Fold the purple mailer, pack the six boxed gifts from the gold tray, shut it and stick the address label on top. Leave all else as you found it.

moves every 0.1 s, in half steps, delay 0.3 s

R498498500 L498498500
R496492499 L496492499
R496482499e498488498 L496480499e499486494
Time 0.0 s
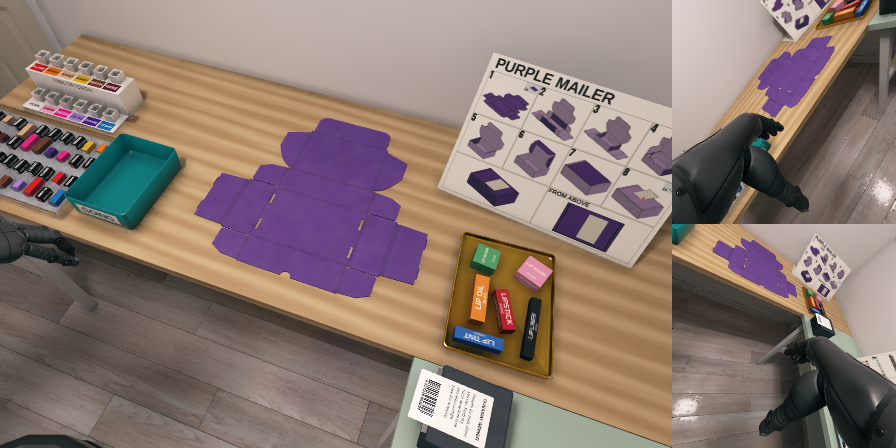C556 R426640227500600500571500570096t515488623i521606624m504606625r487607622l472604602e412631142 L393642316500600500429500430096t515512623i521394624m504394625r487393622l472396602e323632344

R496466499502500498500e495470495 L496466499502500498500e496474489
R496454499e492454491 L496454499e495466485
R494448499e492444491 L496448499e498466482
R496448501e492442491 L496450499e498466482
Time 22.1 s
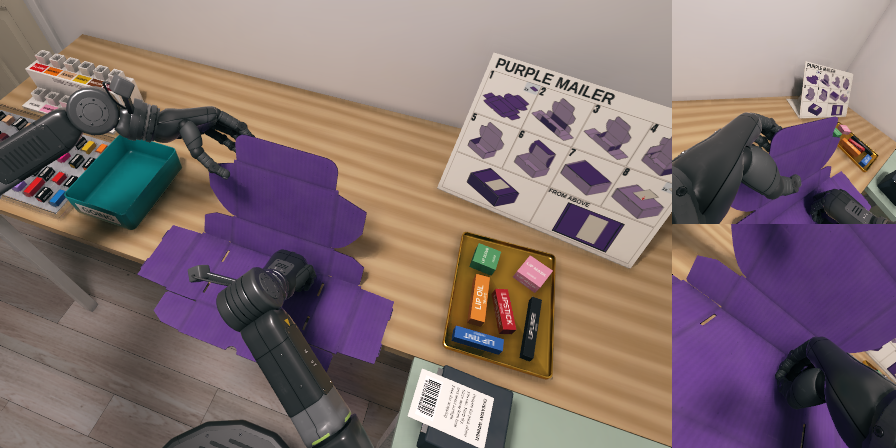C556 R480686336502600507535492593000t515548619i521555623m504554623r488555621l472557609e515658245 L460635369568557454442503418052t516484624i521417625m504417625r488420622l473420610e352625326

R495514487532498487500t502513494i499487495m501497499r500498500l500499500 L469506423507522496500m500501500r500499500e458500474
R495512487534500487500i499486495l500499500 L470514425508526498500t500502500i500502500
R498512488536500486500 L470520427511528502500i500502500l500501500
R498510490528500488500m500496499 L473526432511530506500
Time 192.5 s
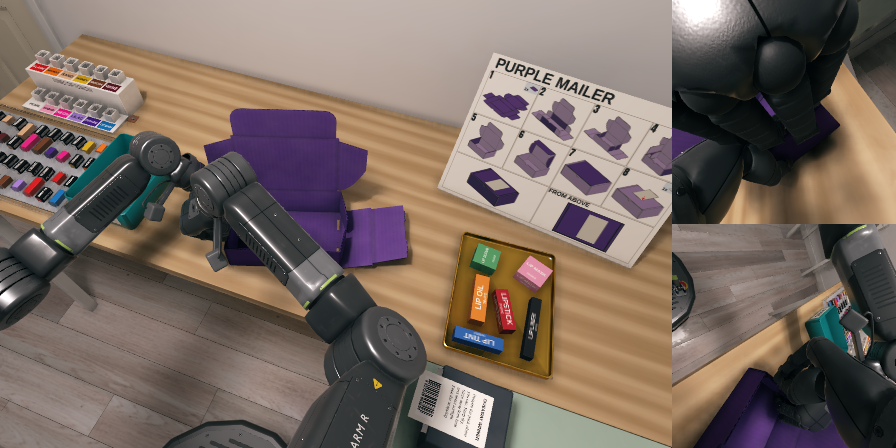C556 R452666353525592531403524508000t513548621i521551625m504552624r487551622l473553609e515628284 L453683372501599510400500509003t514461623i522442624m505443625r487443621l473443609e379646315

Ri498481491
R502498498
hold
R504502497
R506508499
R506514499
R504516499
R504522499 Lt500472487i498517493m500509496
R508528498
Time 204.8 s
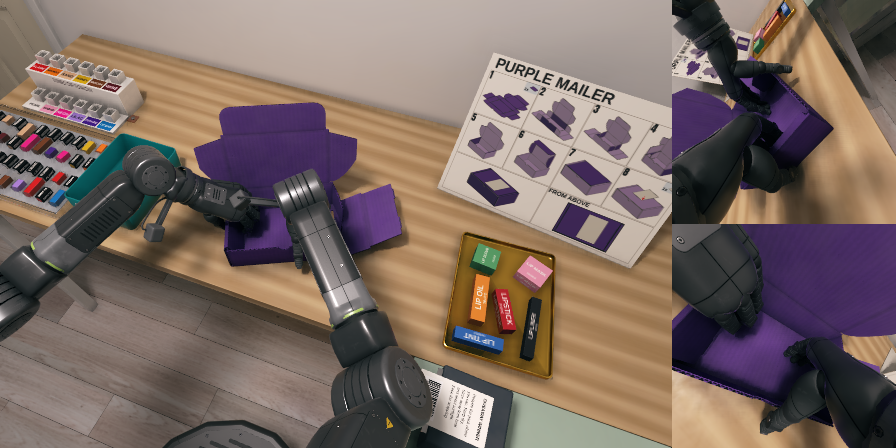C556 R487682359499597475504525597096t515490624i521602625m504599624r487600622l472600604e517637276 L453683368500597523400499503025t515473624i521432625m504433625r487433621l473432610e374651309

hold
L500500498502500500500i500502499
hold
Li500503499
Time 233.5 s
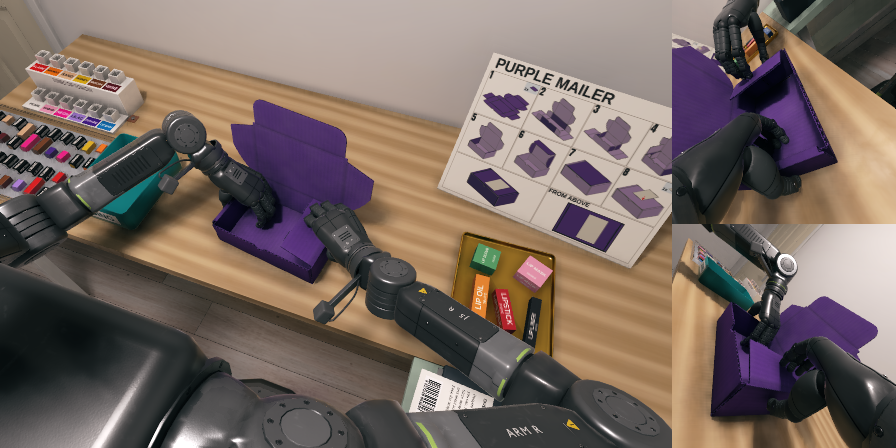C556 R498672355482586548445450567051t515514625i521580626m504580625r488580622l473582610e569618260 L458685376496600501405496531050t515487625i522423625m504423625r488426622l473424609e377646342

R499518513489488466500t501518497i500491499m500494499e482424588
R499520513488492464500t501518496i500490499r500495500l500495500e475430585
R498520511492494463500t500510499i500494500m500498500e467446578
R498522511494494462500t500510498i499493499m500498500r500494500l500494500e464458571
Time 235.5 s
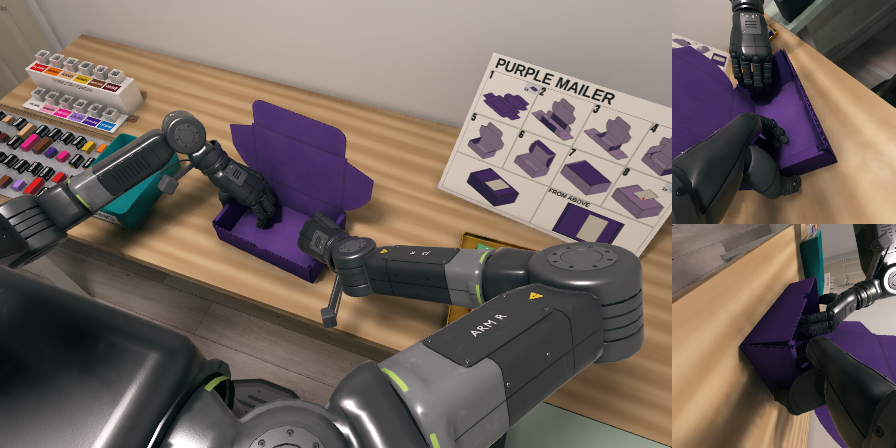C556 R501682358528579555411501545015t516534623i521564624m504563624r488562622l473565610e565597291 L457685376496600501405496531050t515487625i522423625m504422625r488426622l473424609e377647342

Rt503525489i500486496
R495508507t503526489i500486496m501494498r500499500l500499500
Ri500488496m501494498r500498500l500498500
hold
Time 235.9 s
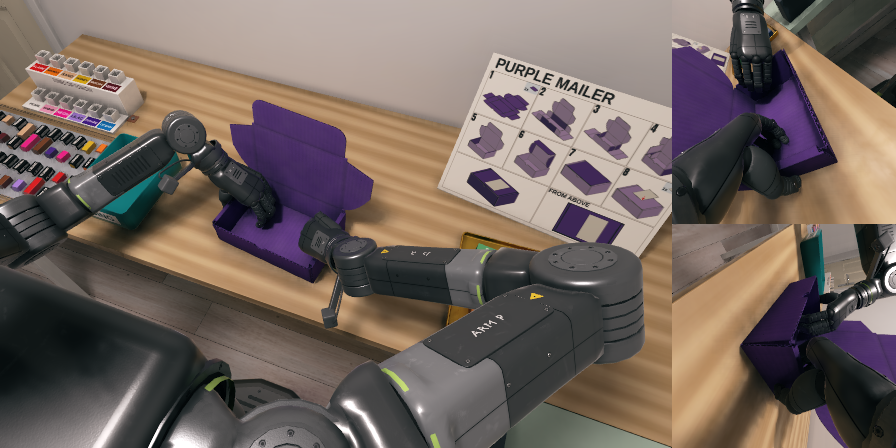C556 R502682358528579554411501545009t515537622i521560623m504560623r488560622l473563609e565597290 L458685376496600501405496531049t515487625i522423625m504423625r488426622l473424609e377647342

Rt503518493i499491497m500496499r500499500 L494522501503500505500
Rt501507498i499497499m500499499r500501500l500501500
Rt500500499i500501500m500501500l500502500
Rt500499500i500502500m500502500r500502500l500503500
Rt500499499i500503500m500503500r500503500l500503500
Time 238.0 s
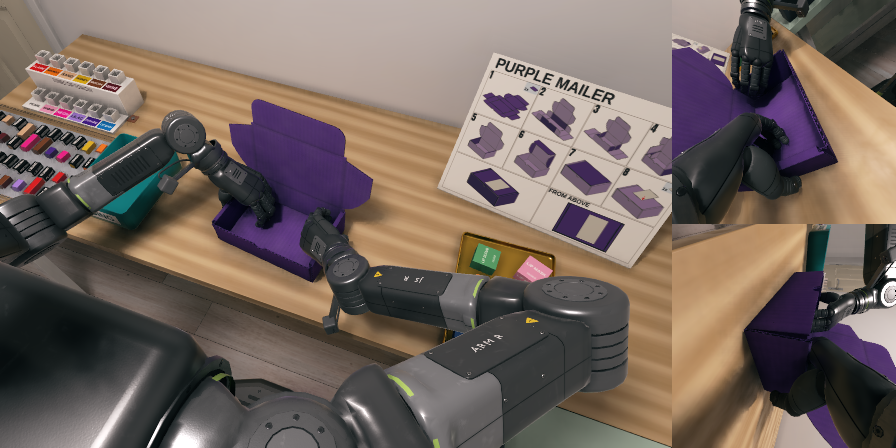C556 R503681363535560572410500544027t515526625i521567625m504567626r488568622l472569610e565608285 L457685377496600501405496531050t515488625i522423625m504423625r488426622l473424609e377647342

Rt500504500i500495500m500494499r500494500l500494500
Ri500495500m500494500r500494500l500494500
Rt500504500i500495500m500495500r500494499l500494500
Rt500503500i500495500m500495500r500494499l500494500
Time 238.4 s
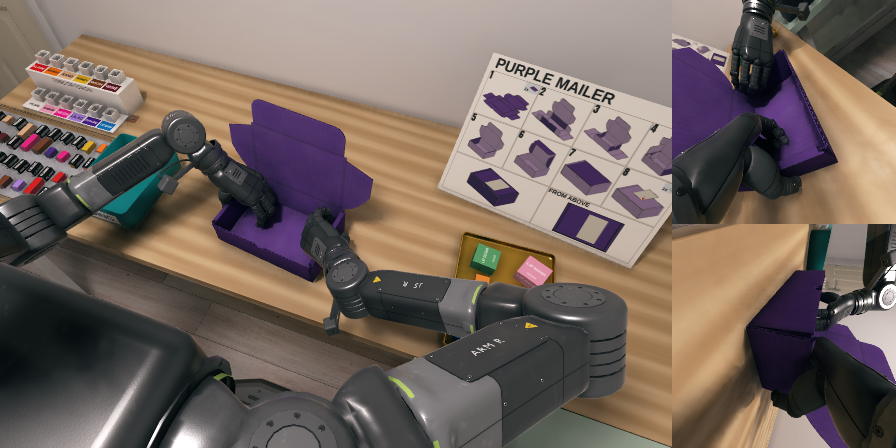C556 R504680363536557574410500544025t515527624i521567625m504566626r488567622l472568610e565609285 L457685377496600501405496531050t515488625i522423625m504423625r488426622l473424609e377647342

Rt500503500i500495500m500495500r500494500l500494500
Rt500503500i500494500m500495500r500495500l500494500
Rt500504500i500494500m499500500r500495500l500494500
Rt500504500r500501500
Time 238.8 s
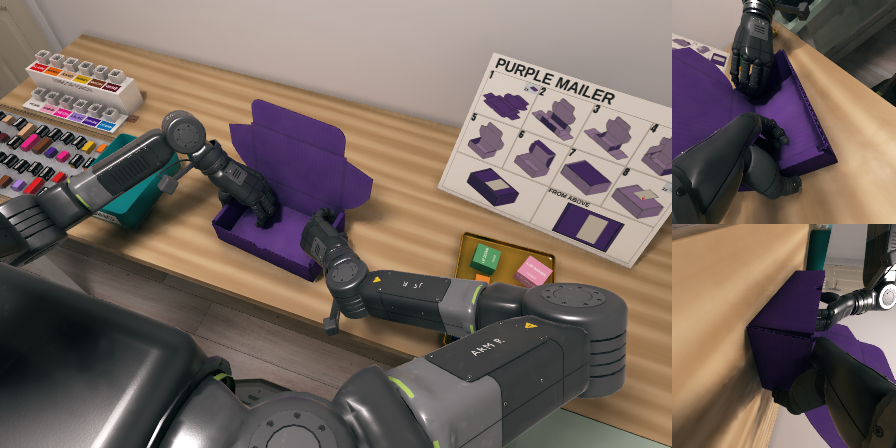C556 R504680363536557573410500544013t515531624i521560626m504559626r488559621l472560610e565609285 L457685377496600501405496531050t515488625i522423625m504423625r488426622l473424609e377647342

Rt500505498i500496498m500497498r500498499l501497499
Rt502518493i499490495m501493497r501496498
Rt504529487i499483492m501490496r501495498
Rt504531485i499481492m501490496r501494498
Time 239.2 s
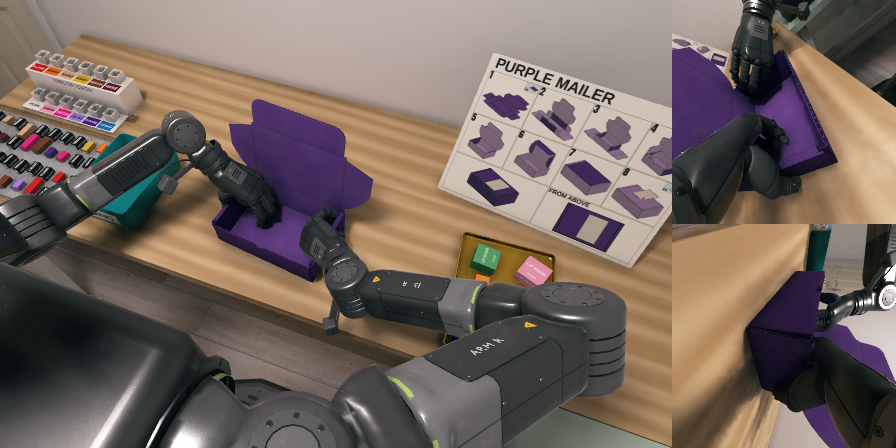C556 R503680363536557574410500544008t515534624i521556626m504557626r487555622l472553610e565609285 L457685377496600501405496531050t515488625i522423625m504423625r488426622l473424609e377647342

R500500502i499481492m500490496
Rt504531485l499499500
hold
Rm501490495
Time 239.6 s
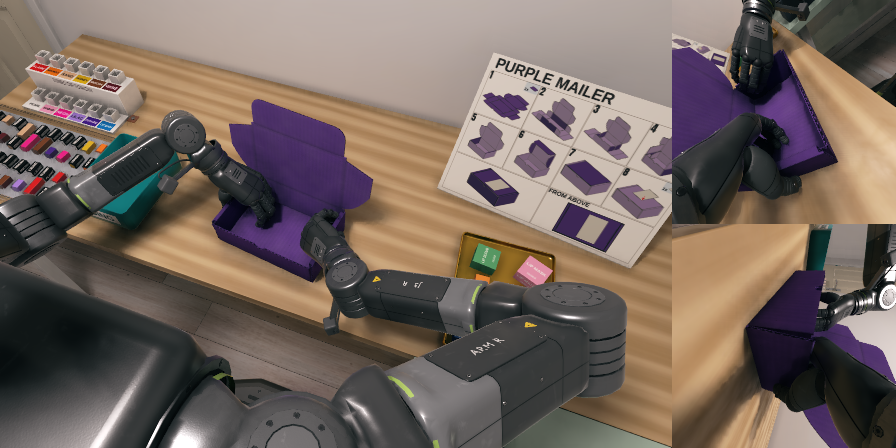C556 R504680363536557574410500544004t516536623i523555625m505555625r488555622l473552609e565609285 L457685377496600501405496531050t515488625i522423625m504423625r488426622l473424609e377647342

hold
hold
R501510504t504526489i502484493m500492496
R500522502t503522491i503486494m500493497r500495498
R502530502t503520492i503488495r500496498
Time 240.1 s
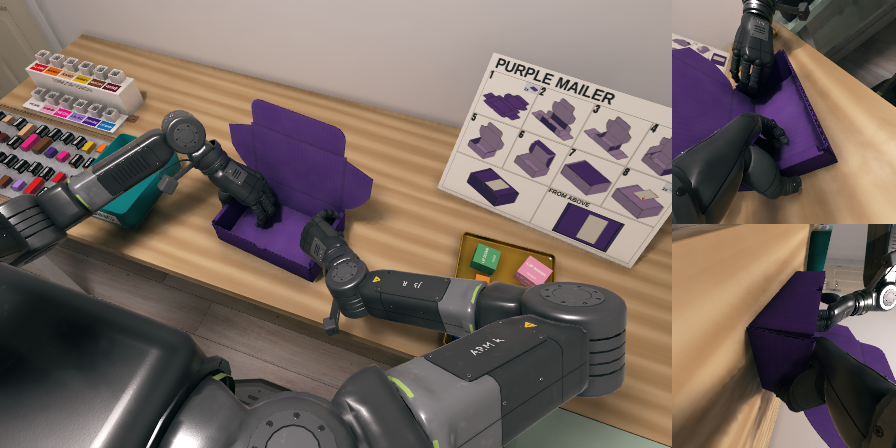C556 R504681363536558573410500544004t515536623i517554625m504555625r488555622l472551609e565609285 L457685377496600501405496531050t515488625i522423625m504423625r488426622l473424609e377647342

R502536502t504518494i501490496m501495498e493514504
R504534501t505517494i499491496r501497499
R504532501t505516495i499492497r501498499
Rt506516495l501500500
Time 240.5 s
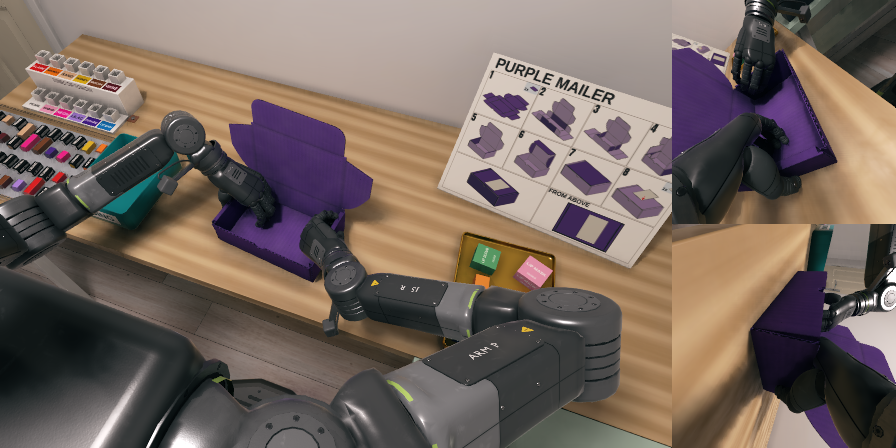C556 R503681363536556574410499544004t512535623i522554625m504554625r487555622l472551609e565610284 L457685377496600502405496531050t515488625i521423625m504423625r488426622l473424609e377646342

Rt506515495
Rt506515496i499493498
Rr500499500
Rt506515496l501500500
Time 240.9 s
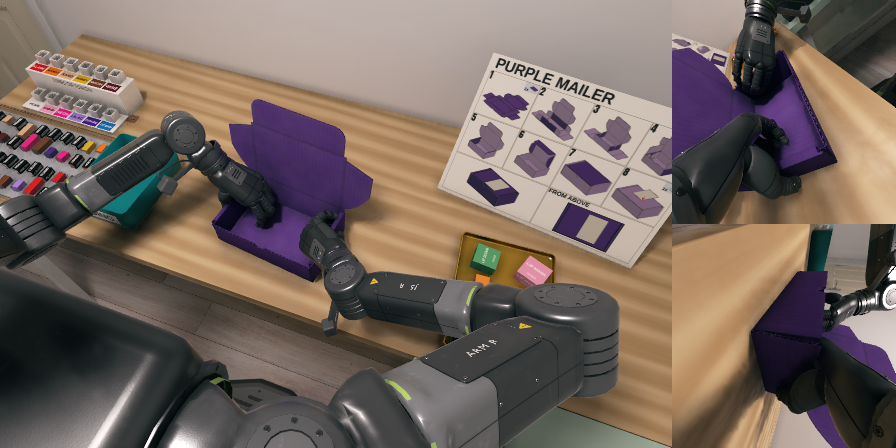C556 R503682363536558573410499544005t510534623i521553625m504554625r488554621l472551609e564610286 L457685377496600502405496531050t515488625i521423625m504423625r488426622l473424609e377646342

R506526501 L496522503
R506512501 L496516503
R507498503 L496508503
R506498507502496498500 L495508503501496506500
R505498513504494497500 L495508505503494505500
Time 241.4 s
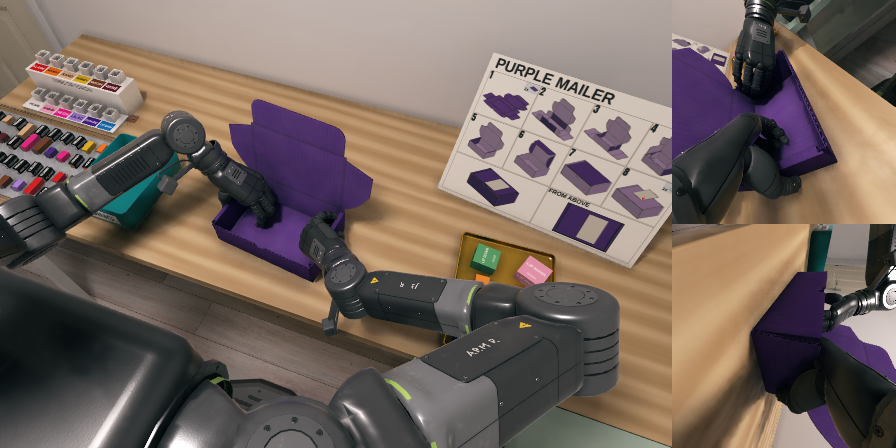C556 R503682363535559573410499544005t510534624i520553625m504554625r488554622l471552609e564609286 L457685377496600502405496531050t515488625i521423625m504423625r488426622l473424609e377646342

R504498520504492499500 L493508506503490504500
R503500524502490500500t504514496i500493497m500496498r500498499 L491508506503488504500
R501500524500488500500 L491508508503488504500
R501500522500490500500 L491510508501490504500i500499500m500499500r500493500l500493500
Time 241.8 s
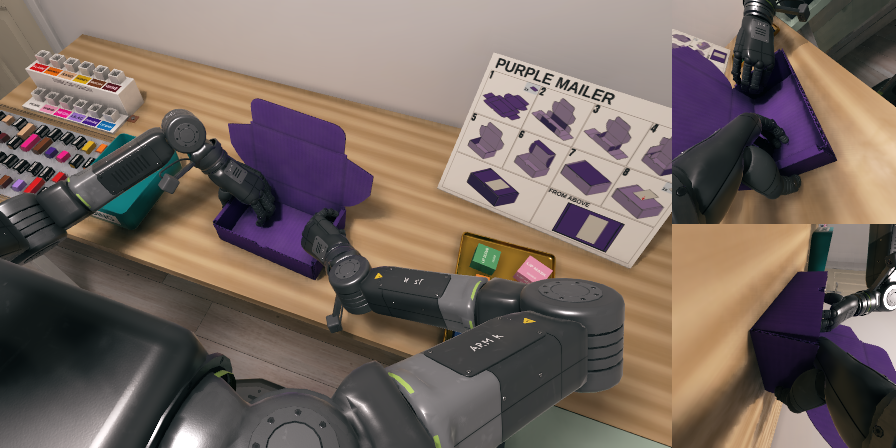C556 R504682365534558574409500541005t512534624i520554626m504554625r488555622l472552609e565608285 L457685377495600501404494529050t515486625i521422625m504421625r488426622l473424609e377646342

R500500518502492500500 L493510506500492502500
R499500513502494500500 L493510504502494502500
R499508506t503514496 L494512501
R498518502 L494516501501498504500
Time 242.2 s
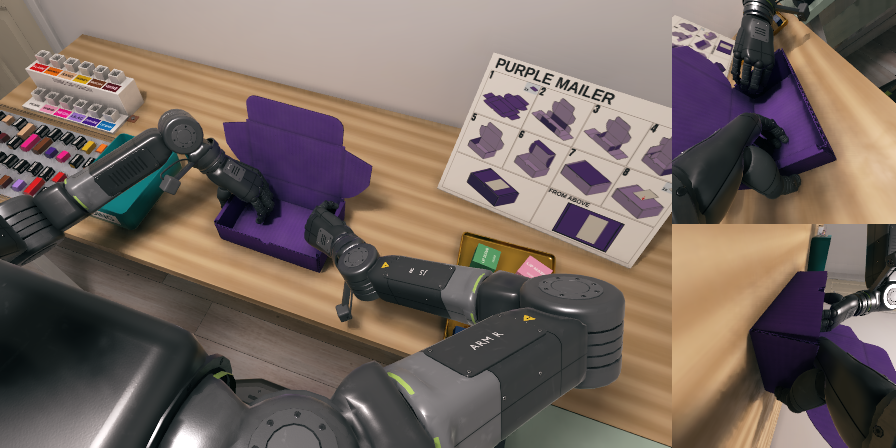C556 R504682370528558576406500534005t512534624i521554625m504554625r487554621l472552609e565608286 L456685379494600501402494521050t515486625i522421625m504421625r488423622l473420609e376646341

R498526500 Lm500499500
R500532502t505515496
R500532500m500497499
Rt505511497i500496498m500498499r500499500 L496516503t500501500
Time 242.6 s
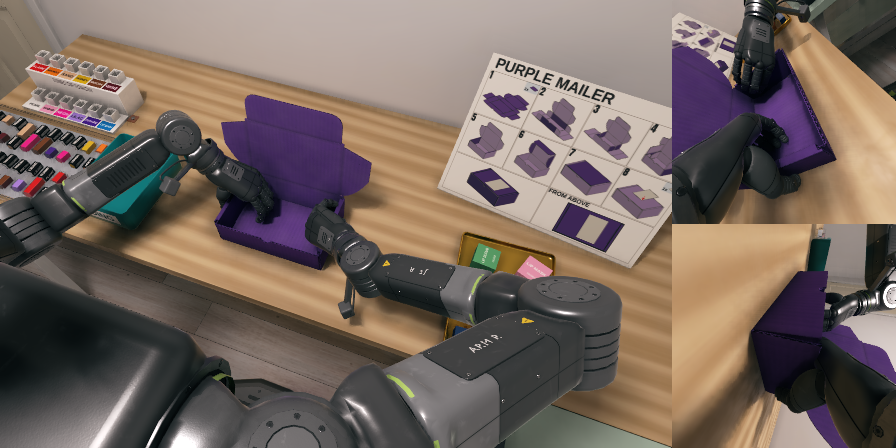C556 R504682371526558577405499533005t511533624i521553625m504554625r487554621l472552609e564609286 L456685379495600501402495519050t515486624i521420625m504421625r488420622l473417609e375647340

Rt502504499i500499500m500499500r500499500
Rt501500500i500501500m500501500r500501500l500501500
Rt501499500i500502500m500502500r500502500 Lt500501500
Rt501499500i500503500m500503500r500503500l500502500 Lm500499501
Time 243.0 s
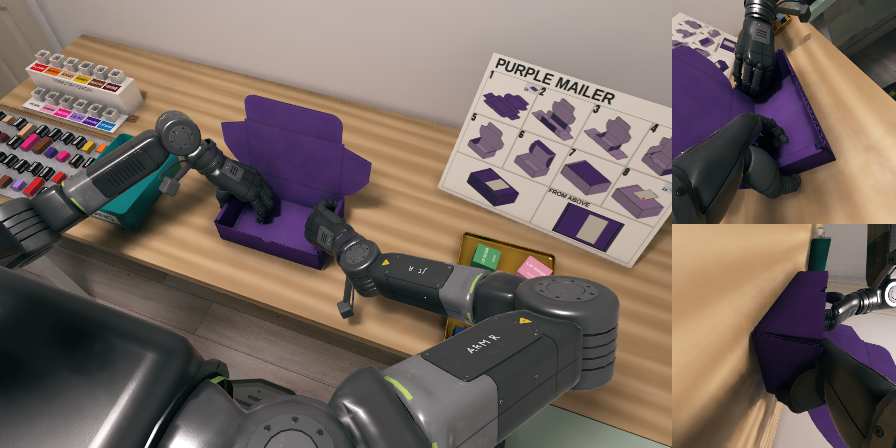C556 R504683371526559576406499533005t510533624i521552625m504553625r487554621l472552609e564609287 L456685379495600501402495519050t515486624i521420625m504421625r488420622l473417609e375647340

Rt501499500i500503500m500503500r500503500l500502500 Lm500498501
R504524501t501498499i500504500m500504500r500504500l500504500 Li499499501
R504524501t501498499 Lm499498501
Rl501503500
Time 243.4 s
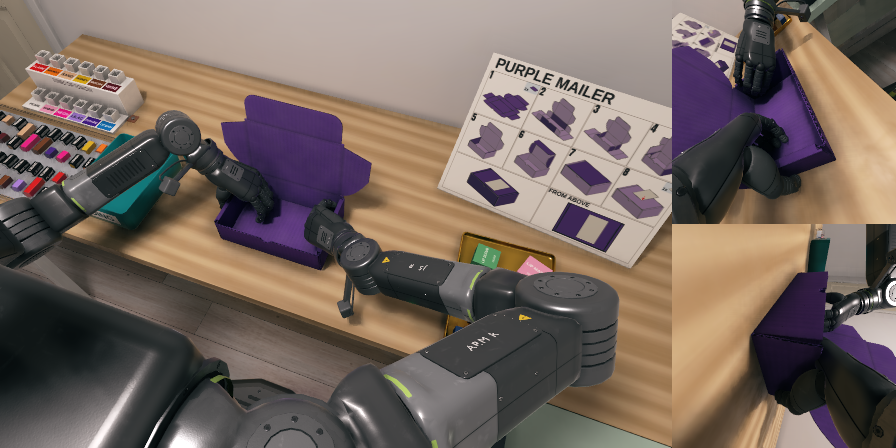C556 R503684371525561575405499532011t509530624i521555625m504555625r487556621l471553609e564608288 L456685379495600501402495519051t515486624i521420625m504421625r488420622l473417609e375647341

Rt501500500i500504500m500503500r500504500l501504500
R504520501t503503501l500507500 Lm500498500
R504506501t504503501i500503501m500503501l500507500e501512494 Lm500497500
R504492501t503499501i500505501m500506501r500505500l500508500 Li500498500
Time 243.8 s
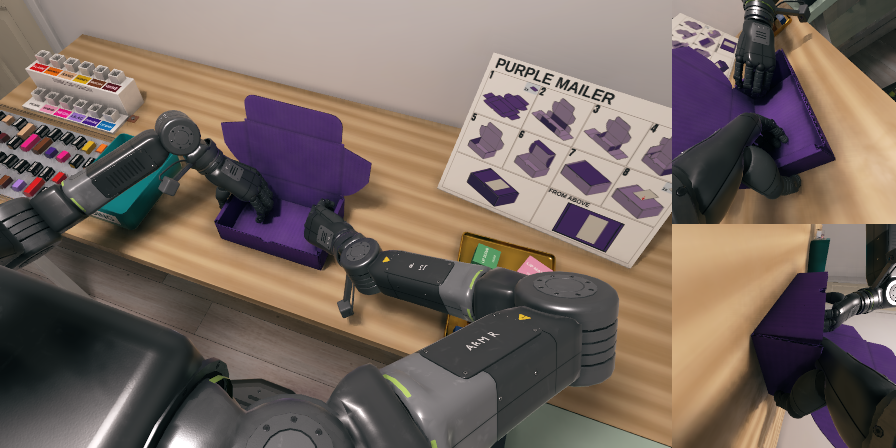C556 R503684371525561575405499532016t510528623i521558625m504559625r487559621l472557609e564608288 L456685379495600501402495519051t515487624i521420626m504421625r488420622l473417609e375647340

R503490504t502495500i500507500m500508500r500507500l501508500
R500494502i500506500m500506500
Rt501497500i500504500
hold
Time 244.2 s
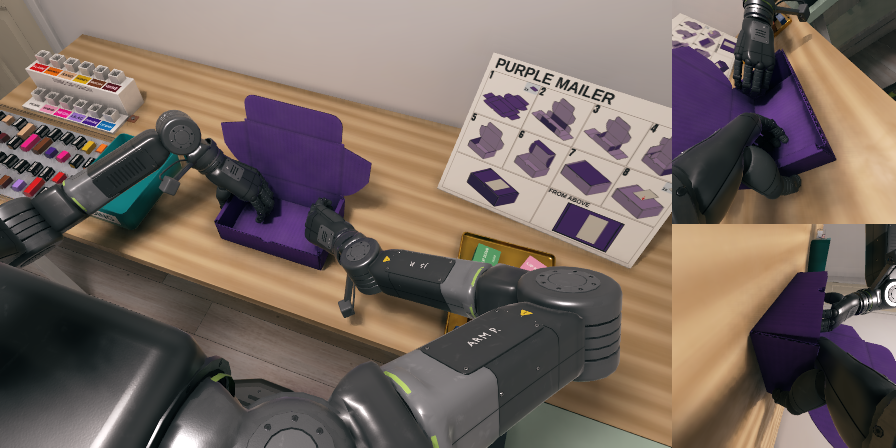C556 R504682371526560576405500532020t514529624i521563626m504564625r487564621l472566609e564607288 L456685379495600500402495519052t515487624i521421625m504419625r488420622l473417609e375647341

Rl500501500 Li499497501m500499501
R500494500498500500500t500498500i500502500m500502500r500502500l500503500 L496514501t500503500i499494501m500496501r500497500l500497500
R494462491491504504500i500503500m500503500 L496504501t500507500i499488500m500490501r500492500l501496500
R492428481481508508500i500502500 L496488501t500502500i499492500m500494501r500497500l500498500
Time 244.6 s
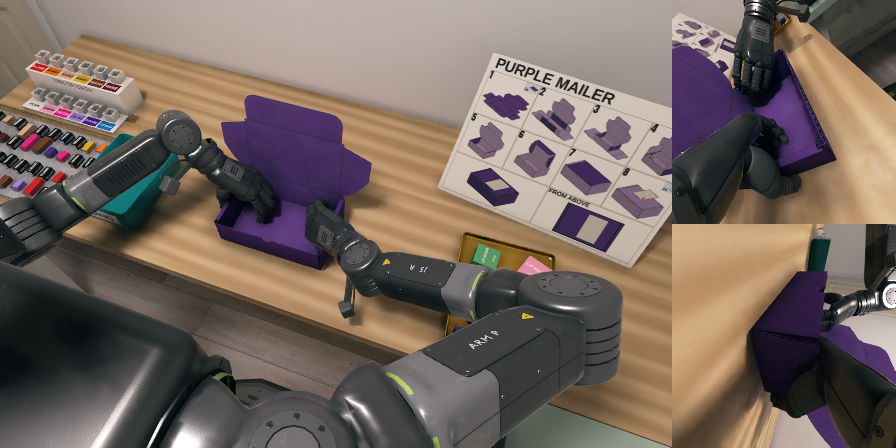C556 R504682371526558577405500533029t515525624i521568625m504568625r487569621l473570609e564607287 L456685379495600501402495519052t515487624i521420625m504419625r488420622l473417609e375647341

R495426477475510509500t500497500i500503500m500503500r500503500l500502500 L498454500t500505500i499488499m500490500r500495500l500498500
R503440475474514512500r500502500l500502500 L498418500i500498500m500497500
R509458476475518516500e501426504 L494404499i501500500m500500499e503478522
R513470477475522518500e502438498 L488412501500498500500t500500499i501504500m500503500r500501500l500499500
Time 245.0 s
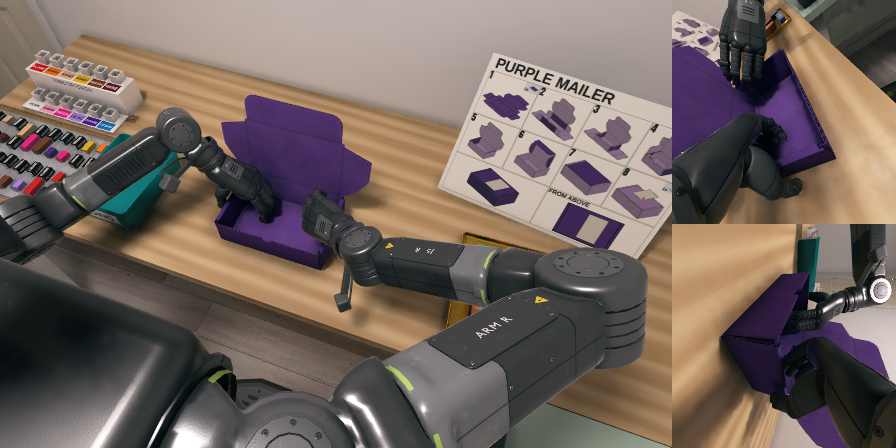C556 R503672368527566570407499536033t515523624i521571625m504571625r487571621l473573609e566599289 L456683379493600501402493519064t515491625i521412625m504412626r488414622l473414609e375647341

R518478478475524518500e504462489 L480436502497488496500t500497500i500501500m500500499
R520482479475524518500e508472482 L471462506494476493500t500491500i500503500m500501500r500503500l500502500
R518480480475522519500e508476478 L461480508494468491500t500498500i500505500m500505500r500503500e480504492
R520478479474524520500e507476476 L455484509494466489500t500497500i500503500m500502500r500504500l500503500e453506473
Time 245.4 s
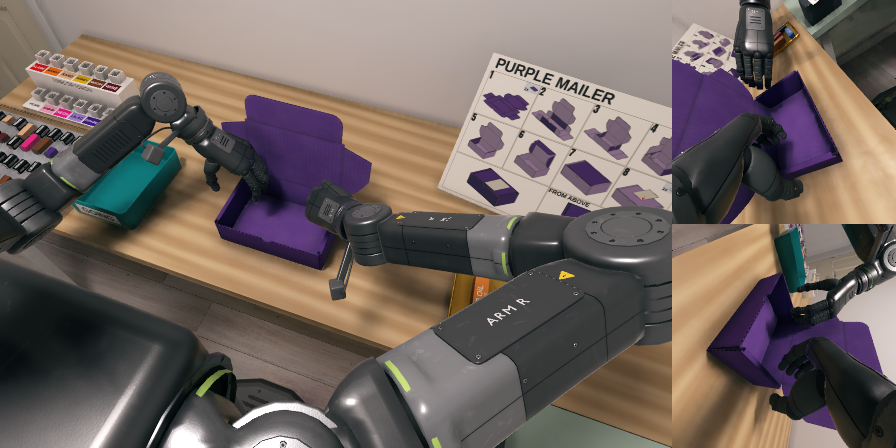C556 R505665363527581553413497549037t515521624i521573625m504573625r487573621l472575609e566582289 L454664379494600501402494517067t515493624i521412625m504411625r488413622l472412609e375642346

R520480479473524518500e509480476 L453486508493466487500i500502500m500502500r500502500
R520482479475524518500e509482476 L451488508492466489500t500497500i500505500m500505500r500504500l500504500
R520484477475524519500e507486476 L453490508492468489500m500505500
R520484479477522517500e507490476 L455488509492468489500t500496500i500505500m500505500r500505500l500504500
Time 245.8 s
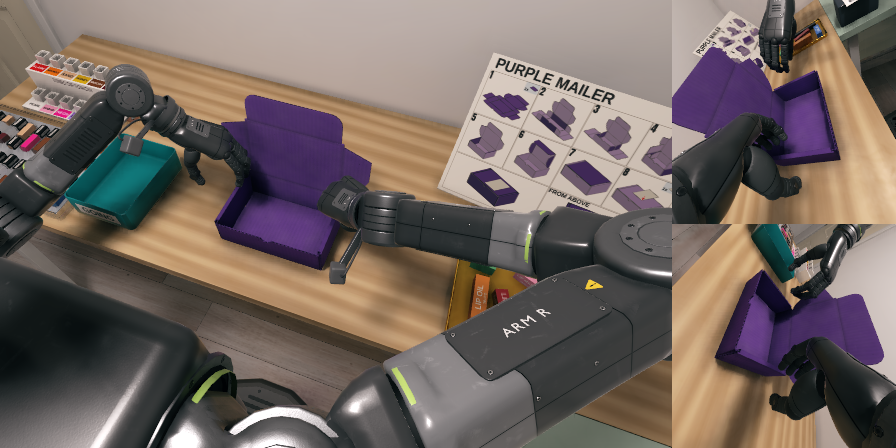C556 R510661358522592532423496564037t515521624i521573625m504573625r487573621l472575609e568577284 L446660381501600496400501494059t515489624i521415625m504414625r488416622l473415609e367643342

R514490487484514512500e505496485 L453488510492466489500i500504500m500505500l500503500
L453486510494466491500i500502500m500501500r500505500l500504500
L453490508494466491500t500493500i500504500m500502500
L453490508492468489500t500497500i500504500m500504500r500505500l500503500
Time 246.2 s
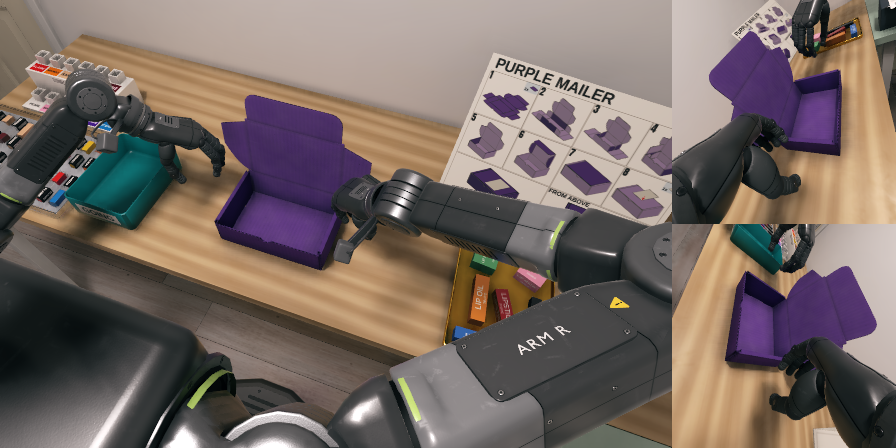C556 R514658353514598512435500576037t515521624i521573625m504573625r487573621l472575609e570574279 L436657383511599491405508469051t515485624i521420625m504419625r488421622l473419609e357644336

L453488508492468489500t500496500i500505500m500505500l500503500
L457488509492468491500m500505500
L474492503495480495500t500498500i500501500m499500500
R500498498 Lt500493499i500503500m500501500
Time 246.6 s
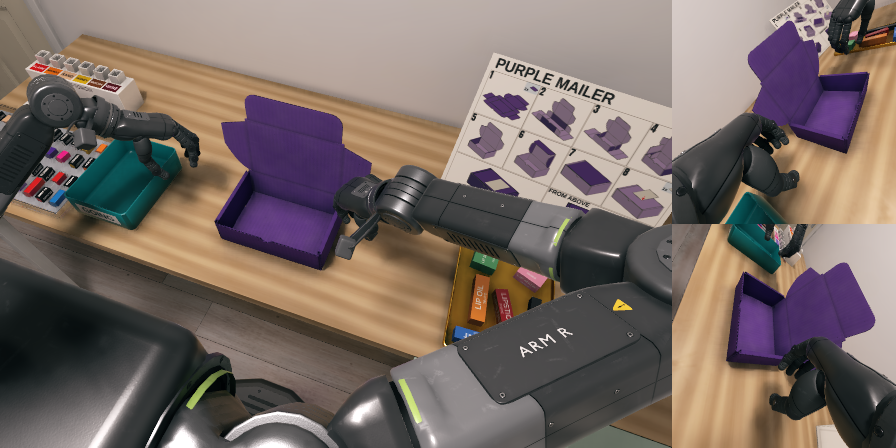C556 R514658353513599511436500577037t515521624i521573625m504573625r487573621l472575609e570574278 L427655385521597490417513446041t515480624i521425625m504423625r488426622l473423609e349645328

L500498500t500499500i500501500
Lt500495499i500503499m500503499
Lt500503500i500499500m500502500
hold
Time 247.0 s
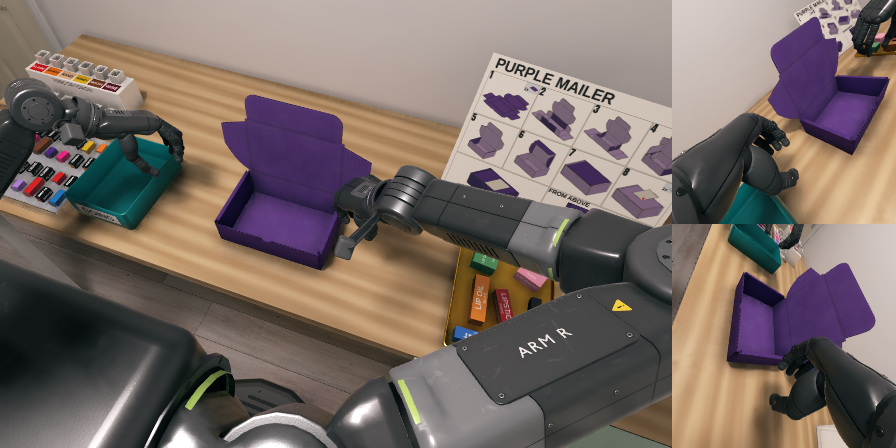C556 R514658353513599511436500577037t515521624i521573625m504573625r487573621l472575609e570574278 L422654386526596490424514436035t515476624i521428625m504425625r488427622l473425609e345645323

R499498496 L500498498t500504501
R499498494 L499498496
L499498494
hold
hold
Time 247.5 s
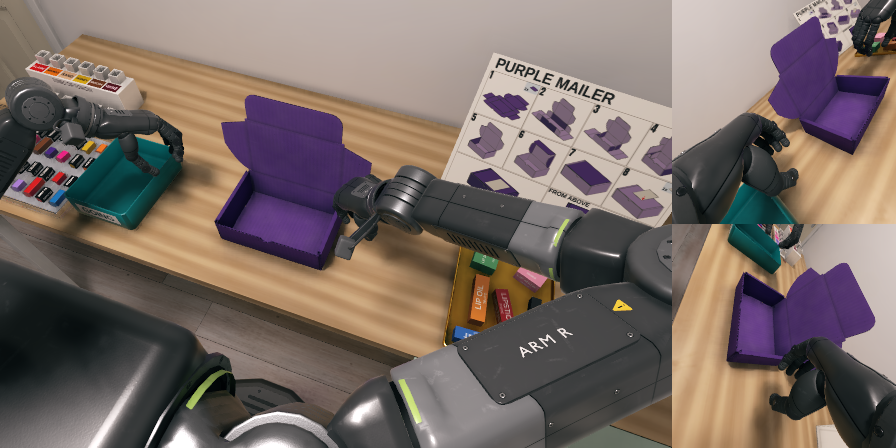C556 R514658352513599511436500577037t515521624i521573625m504573625r487573621l472575609e571574278 L422654386526596490424514436035t515478624i521428625m504428625r488427622l473425609e345645324

L500498500
R500498498 L500498500502502500500t500502500i500498500m500498500r500498500l500498500
L508498498505514505500
L516500497506526511500i500498500m500498500r500498500
L520500496507532513500t500503500i500497500m500497500r500497500l500498500
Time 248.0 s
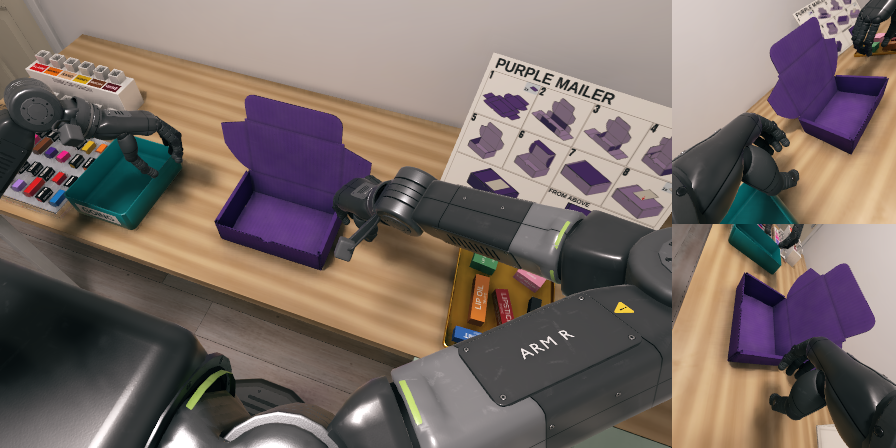C556 R514658352513599511436500577037t515521624i521573625m504573625r487573621l472575609e571574278 L422654385526596490424514436037t515479625i521428625m504428625r488427622l473425609e345645323

L520502496509534512500t500502500
L520500496509534512500t500504500i500496500m500496500r500496500l500496500
L520500496509534512500t500502500i500498500m500498500r500498500l500498500
L520500496509534512500t500504500i500497500m500496500r500496500l500496500
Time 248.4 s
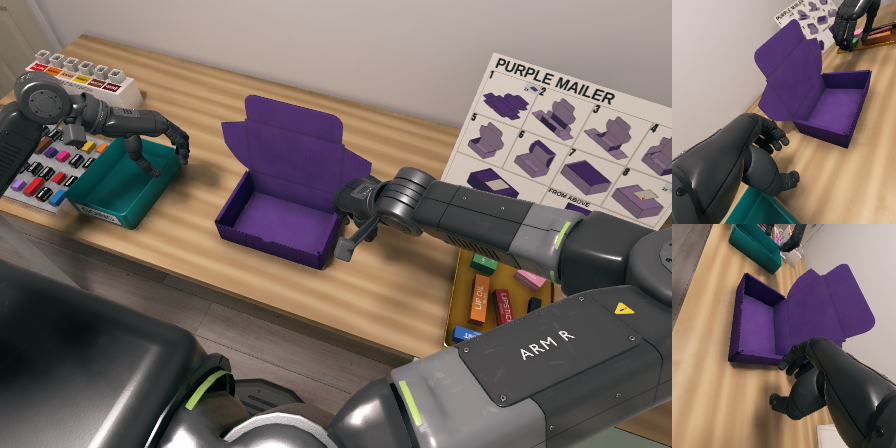C556 R514658352513599511436500577037t515521624i521573625m504573625r487573621l472575609e571574278 L424654385518598490414511450041t515481625i521425625m504425625r488425622l473423609e347643328

L520502496508534511500t500502500m500498500r500498500l500498500
L520500496508532511500t500504500i500496500m500496500r500496500l500496500
L519500494509532512500t500502500i500498500m500499500r500498500l500498500
L519500494509532512500t500504500i500496500m500496500r500496500l500496500
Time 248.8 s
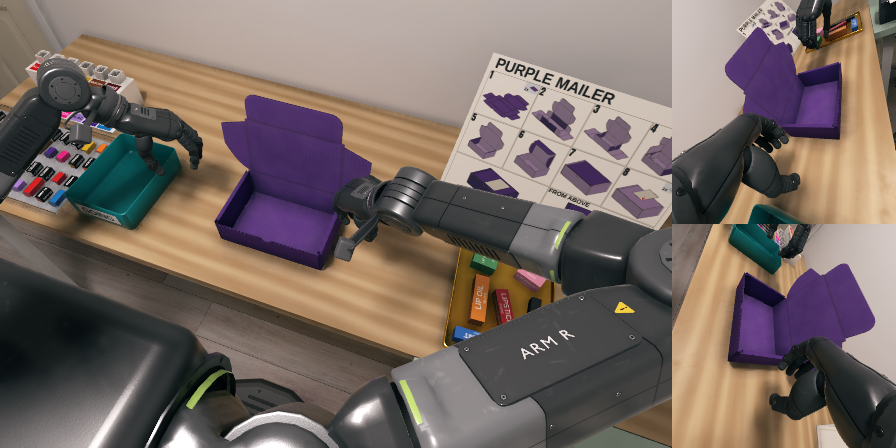C556 R514658352513599511436500577037t515521624i521573625m504573625r487573621l472575609e571574278 L428655385506600494403505474048t515484625i521422625m504422625r488421622l473419609e351640336

L519502494509534512500t500502500i500498500m500498500r500498500l500499500
L517502494509534512500t500505500i500495500m500495500r500496500l501498500
L517502494509532512500t500502500i500498500m500498500r500498500l500499500
L515504495509532512500t500505500i500496500m500496500r500496500l501498500
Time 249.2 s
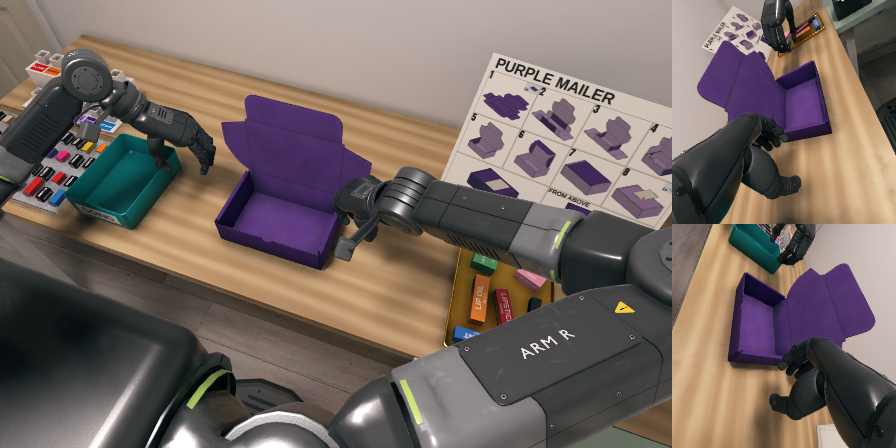C556 R514658352513599511436500577037t515521624i521573625m504573625r487573621l472575609e571574278 L432655384496600499400496499055t515488625i521418625m504418625r488418622l472415609e356638342

L515508493506530511500i500497500l500499500
L521522492504520507500l500499500
R498498498 L527538490l499497499
L525544491
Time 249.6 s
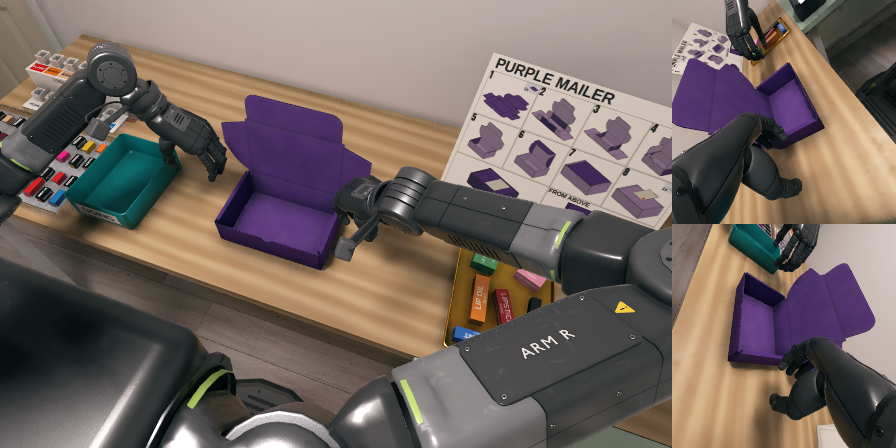C556 R514658352513599511436500577037t515521624i521573625m504573625r487573621l472575609e571574278 L436656384487599508404486523062t515492625i521415625m504414625r487414622l473413609e362635347

L517540492
L507530494502500500500l501500500
L500524498502500502500l500501501
L494524499
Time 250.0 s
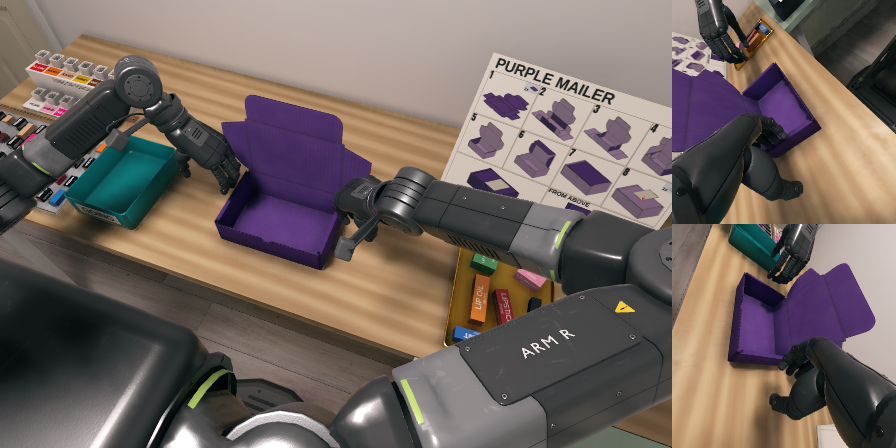C556 R514658352513599511436500577037t515521624i521573625m504573625r487573621l472575609e571574278 L441664382485598510407482531067t515494625i521412625m504412625r487412622l472410609e367637348

L492530500501500506500l499500500
L490532502i500497501l500499500
hold
Li500496501
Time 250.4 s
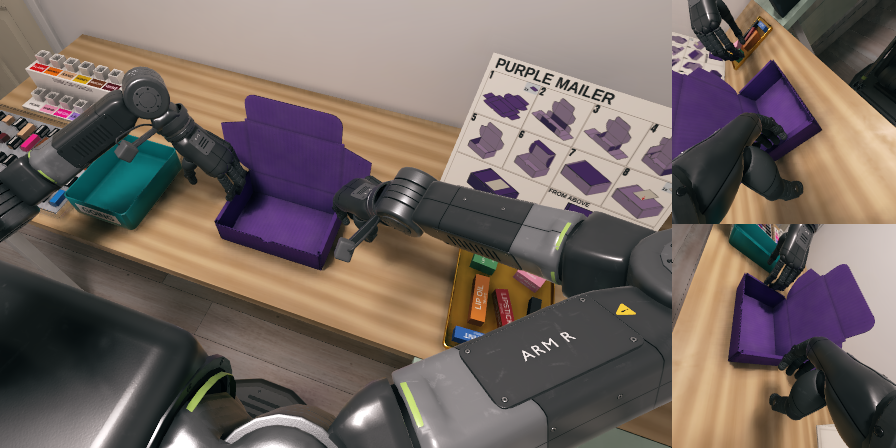C556 R514658352513599511436500577037t515521624i521573625m504573625r487573621l472575609e571574278 L442667382486598511406483531066t515495625i521414625m504412625r487412622l472410609e367639346

Li500495501
hold
Li500494501
L490526502
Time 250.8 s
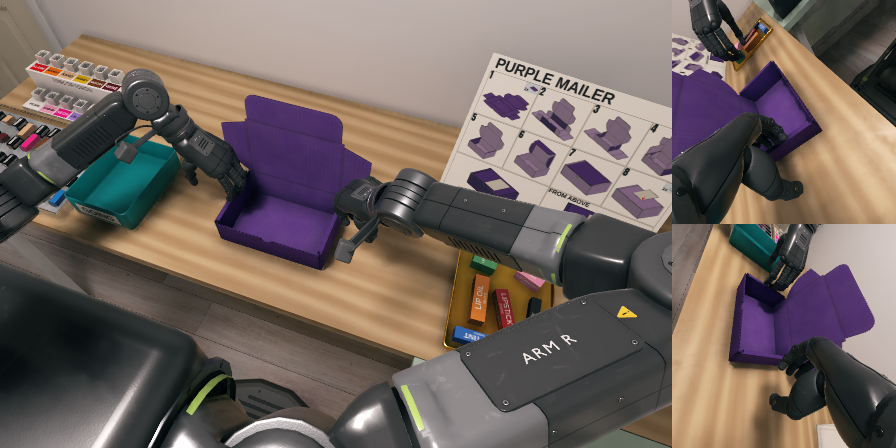C556 R514658351513599511436500577037t515521624i521573625m504573625r487573621l472575609e571574278 L443668382487599511406484531066t515495625i521415625m504412625r487412622l472410609e367639346

L494516501502500508500i501494501
L496502501501500506500i501494500
L494480501i501494500
L488458502501498504500t500499500i501497500m500501500r500501500l500502500
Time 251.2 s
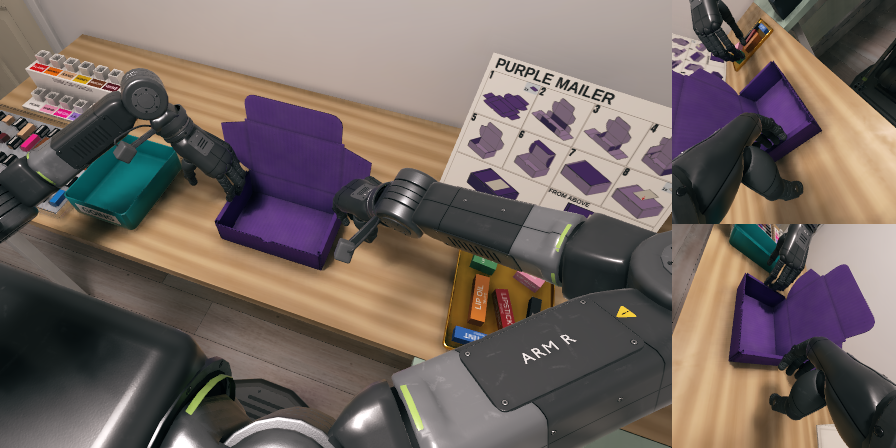C556 R514658351513599511436500577037t515521624i521573625m504573625r487573621l472575609e571574278 L442667382487599511406484532067t515495625i520413626m504412625r487412622l472409609e367639346

L482454504500488498500i500502500
L478466503496478493500t500496500m500503500r500503500l500503500e482502492
L476480503494470489500
L477488505491466488500i500503500m500504500r500504500l500503500
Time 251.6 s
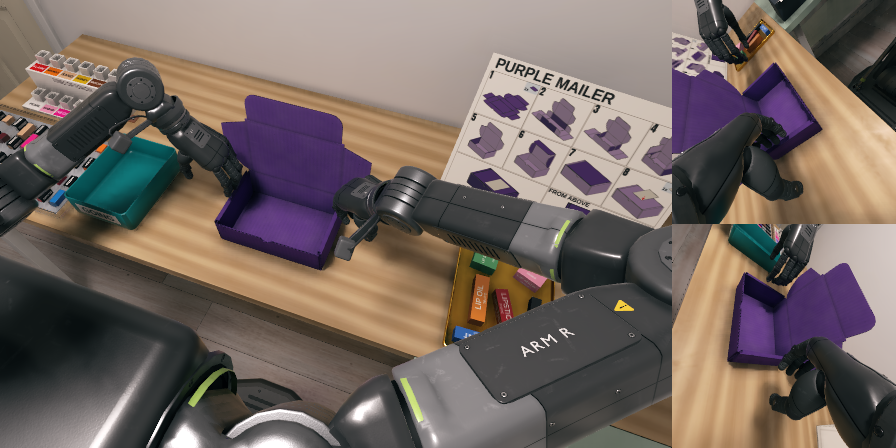C556 R514658352513599511436500577037t515521624i521573625m504573625r487573621l472575609e571574278 L441662383486599510406484530069t515494625i522408626m504413625r487412622l472411609e367637348

L477490505491466488500t500497500
L477490505491466488500t500497500i500505500m500504500r500504500l500503500
L477492505491464488500t500497500l500502500
L476492503491466488500t500497500i500505500m500504500r500504500l500504500
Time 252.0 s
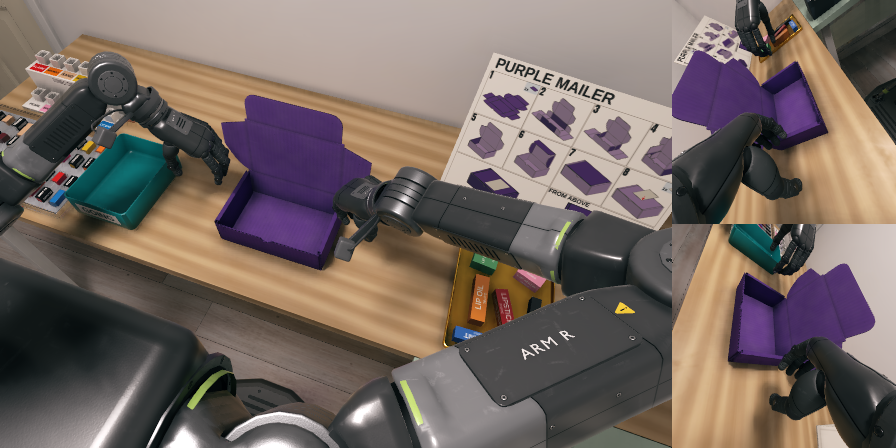C556 R514658352513599511436500577037t515521624i521573625m504573625r487573621l472575609e571574278 L436658383493600502401493509062t515491625i521412626m504416625r488416622l472414609e361638344

L476492503491466488500t500496500
L476492503491466488500i500504500m500504500r500504500l500504500
L477492505491464488500t500496500i500504500
L477492505493464487500t500496500i500505500m500504500r500504500l500504500
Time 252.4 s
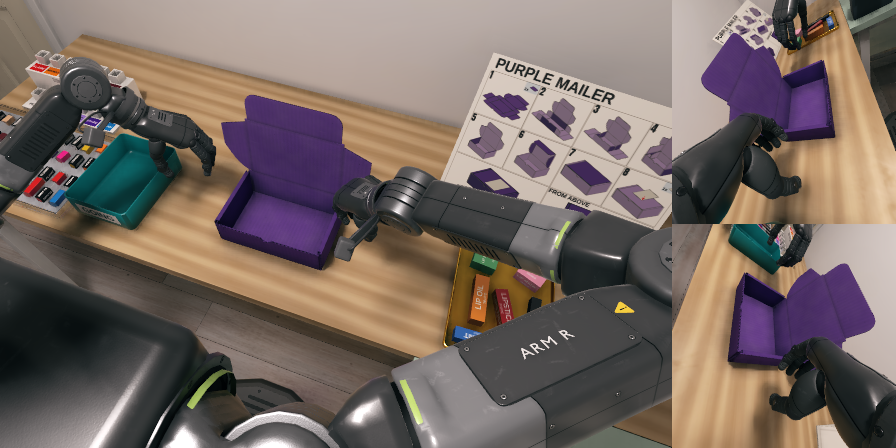C556 R514658352513599511436500577037t515521624i521573625m504573625r487573621l472575609e571574278 L432657384503600495401502483054t515487625i521417626m504420625r488420622l473418609e355640339

L474492503493466487500t500496500i500506500
L474492503491466488500t501494499i500504499r500504500l500504500
L476492503491466486500t500499500i500503500m500502500e486514464
L478494503491468488500t500495499i500504499
